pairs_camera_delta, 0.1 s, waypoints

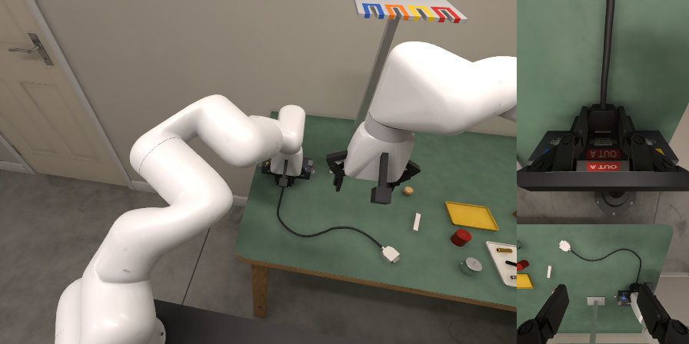R 218 30 550, 0 69 72, -98 -13 13, 89. L 93 24 918, 0 69 73, -98 -14 13, 39. Camera 1507, 0 -69 -72

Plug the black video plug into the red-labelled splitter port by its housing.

L: position x=+0 y=-6 z=-7 rotation rx=+2.2 ry=+0.4 rz=-0.4 grip=-39
